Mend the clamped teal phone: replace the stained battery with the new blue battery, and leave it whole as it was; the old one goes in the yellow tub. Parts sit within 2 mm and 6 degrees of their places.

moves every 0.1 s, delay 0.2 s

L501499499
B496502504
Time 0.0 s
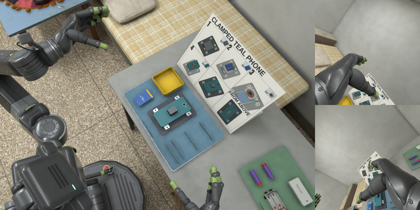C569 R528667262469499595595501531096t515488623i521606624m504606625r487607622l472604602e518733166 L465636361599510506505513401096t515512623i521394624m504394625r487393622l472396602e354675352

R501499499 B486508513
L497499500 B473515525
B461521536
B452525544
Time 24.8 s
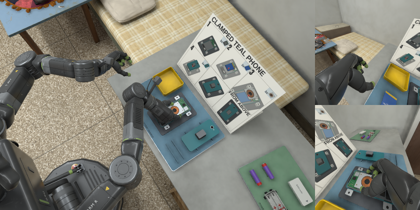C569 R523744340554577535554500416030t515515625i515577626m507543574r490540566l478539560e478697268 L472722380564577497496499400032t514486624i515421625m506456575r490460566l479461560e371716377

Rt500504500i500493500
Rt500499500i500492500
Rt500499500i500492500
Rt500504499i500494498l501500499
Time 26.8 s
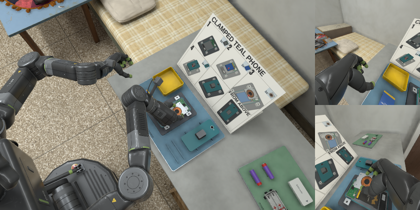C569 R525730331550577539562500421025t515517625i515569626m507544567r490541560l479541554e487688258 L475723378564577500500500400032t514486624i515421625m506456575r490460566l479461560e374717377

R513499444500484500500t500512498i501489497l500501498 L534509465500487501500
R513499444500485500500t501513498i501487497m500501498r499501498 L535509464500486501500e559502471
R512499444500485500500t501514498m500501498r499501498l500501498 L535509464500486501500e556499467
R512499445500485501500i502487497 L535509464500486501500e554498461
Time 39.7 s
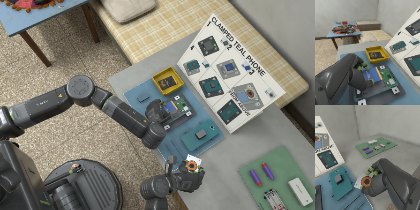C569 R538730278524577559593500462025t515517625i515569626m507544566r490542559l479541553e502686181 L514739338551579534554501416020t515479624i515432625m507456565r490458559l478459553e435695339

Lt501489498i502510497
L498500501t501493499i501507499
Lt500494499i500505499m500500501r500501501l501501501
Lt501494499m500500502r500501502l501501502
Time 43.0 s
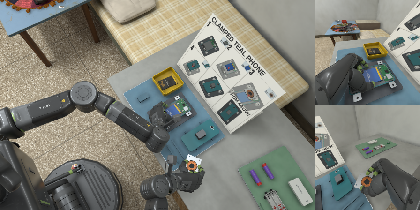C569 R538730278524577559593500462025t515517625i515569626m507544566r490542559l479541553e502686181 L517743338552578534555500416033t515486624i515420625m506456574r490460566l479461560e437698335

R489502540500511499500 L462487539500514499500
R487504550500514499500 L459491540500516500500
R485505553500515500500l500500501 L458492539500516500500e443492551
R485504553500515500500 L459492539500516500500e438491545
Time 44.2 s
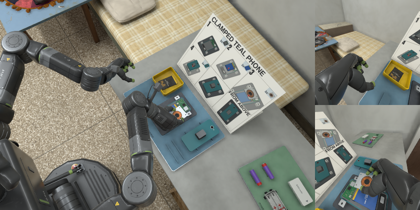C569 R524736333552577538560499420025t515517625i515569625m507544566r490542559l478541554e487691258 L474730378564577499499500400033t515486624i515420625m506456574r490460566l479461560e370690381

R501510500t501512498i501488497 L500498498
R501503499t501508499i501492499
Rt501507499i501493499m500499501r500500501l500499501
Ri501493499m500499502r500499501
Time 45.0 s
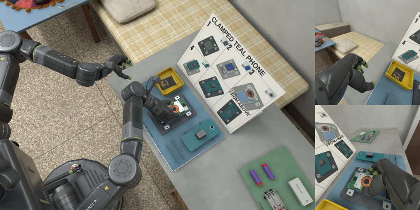C569 R523742340555576535554499416025t515517625i515569626m507544565r490542558l478541552e477696268 L472730380564577497496500400033t515486624i515420625m506456574r490460566l479461560e366690381

hold
hold
hold
R500500498
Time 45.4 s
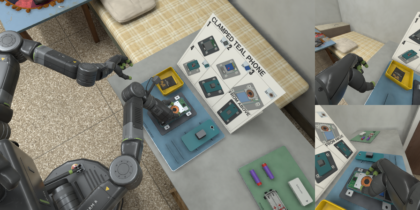C569 R523742339555576535554499416025t515517625i515569626m507544566r490542559l479541553e478696267 L473730380564577497496500400033t515486624i515420625m506456574r490460566l479461560e366690381

R500501498501501500500
R500503498
R499503498
R499502498
R500501498
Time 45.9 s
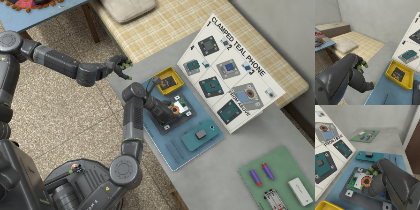C569 R523743339555576535553500415025t515517625i515569626m507544566r490542559l479541553e478696267 L473730380564577497496500400033t515486624i515420625m506456574r490460566l479461560e366690381

R500501499
hold
Rt500509499i500492498
Ri501491498m500500499
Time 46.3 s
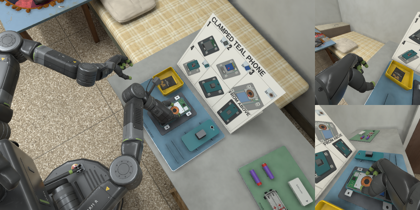C569 R523744339555576535553500415025t515517625i515569626m507544566r490542559l479541553e478697267 L472730380564577497496500400033t515486624i515420625m506456574r490460566l479461560e366690381

Rt500510499i501490498r500500499l500500499
R499499498t500506499i500496499m500500501r500500501l500500501
R500498498t500499500i500506500m499499505r500498503l500500503
R500498499t500495500i500513500m499499508r500497504l500499503
Rt500493500i500514500m500498505r500497504
Rm500500504r500499503l500500502
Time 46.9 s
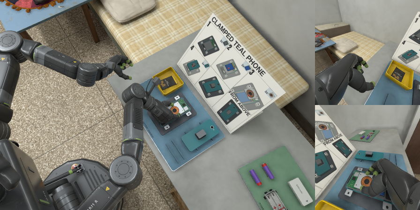C569 R523744339555576535553500415025t515517624i515570626m507544567r490541560l478541554e478697267 L473730380564577497496500400033t515486624i515420625m506456574r490460566l479461560e366690381

Rt500497500l500500502
R499497498t500506500i500497500r500502503l501499503
R500489498i500491500r500501502
R503481495i500490500
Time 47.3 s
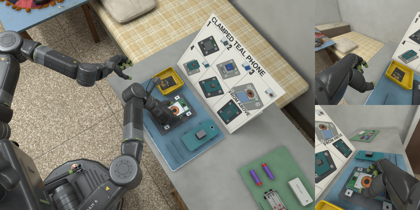C569 R523744339555576535553500415038t515510625i515583626m506543574r490539564l478540557e478697267 L473730380564577497496500400033t515486624i515420625m506456574r490460566l479461560e366690381

R514483482t500504500i500495500
R527491469501500499500t500503500i500497500
R535498461t500503500
R536500459501500499500t500501499i500496499
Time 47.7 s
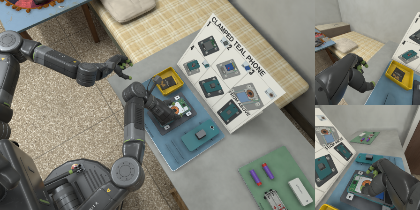C569 R525738337555576535553500415027t515517625i515574626m506543574r490540566l479539559e482693264 L472730380564577497496500400033t515486624i515420625m506456574r490460566l479461560e366690381

R534500461501500498500t500506499i500492499m500500499r500501499l500500499
R532500464t500501500i500498500m500501500r500501500l500500501
R525500471501500499500t500505500i500496500m500500499r500500499l500501500
R517499480t500499500i500504500m500500501r500500501l500500501
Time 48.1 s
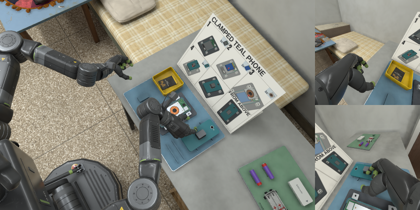C569 R541738320557574536553500415022t515520624i515571625m506543574r490540566l479539559e494692248 L473730380564577497496500400033t515486624i515420625m506456574r490460566l479461560e366690381

R508499490t500499500
hold
hold
hold
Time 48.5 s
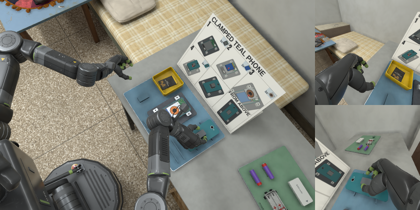C569 R549739312557573537554501416020t515522624i515571625m506543574r490540566l479539560e499691240 L473730380564577497496500400033t515486624i515420625m506456574r490460566l479461560e366690381

R500507499500499500500 L500498498
R500515499
R500516499500499500500
R500511500
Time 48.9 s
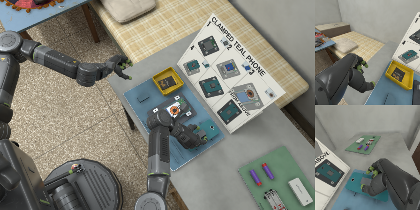C569 R549740312557573537554500416022t515521624i515573625m506543574r490540566l479539560e499692240 L472730380564577497496500400033t515486624i515420625m506456574r490460566l479461560e366690381

R499505499
R499501498
hold
hold
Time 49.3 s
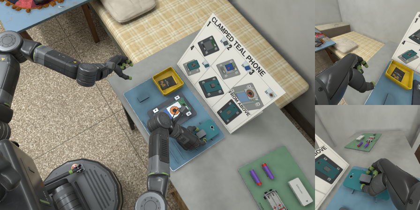C569 R549745312557573537555500416022t515521624i515573625m506543574r490540566l479539560e498695240 L473730380564577497496500400033t515486624i515420625m506456574r490460566l479461560e366690381

R500499499t500502500i500498500
Rt500505500i500496500
hold
Rt500504500i500496500
Rt500503500i500496500
Rt500503500
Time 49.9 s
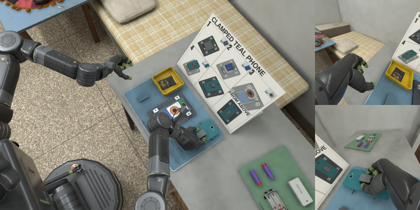C569 R549745312557573537555500416017t515525624i516570625m506543574r490540566l479539560e498695240 L473730380564577497496500400033t515486624i515420625m506456574r490460566l479461560e366690381

Rt500503500i500496500
Rt500504500i500496500
Rt500499500i500496500
Rt500502499i500497499r500500499
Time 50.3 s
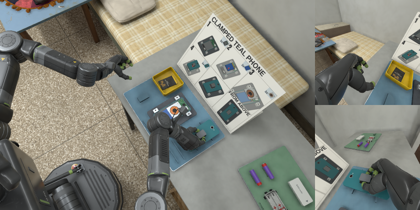C569 R549745312557573537555500416011t515528624i516566626m506543574r490540566l479539560e498695240 L473730380564577497496500400033t515486624i515420625m506456574r490460566l479461560e366690381

Rt500507498i500494498m500500498r500500498l500501498
Rt501512497i501491497m500500497r500500497l501500497
Rm500500497r500500497l501500497
R500498499t501511497i501491497m500500497r500500497l501501497
R500493499t501507499i501494499m500500497r500500497l501500497
